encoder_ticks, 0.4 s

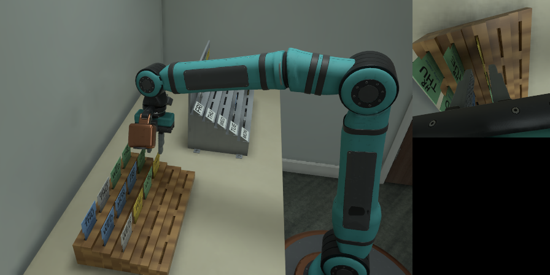R joints 13 5 100 8 76 -102, 687 -121 144, 1 13 -99, -100 6 0, 24. Base. Camera 473 739 812, 5 -82 -58, -99 -9 4
2201,2107,3185,2134,2915,891,24,0,0,2048

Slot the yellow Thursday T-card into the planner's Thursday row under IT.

2201,2113,3213,2136,2881,886,24,0,0,2048
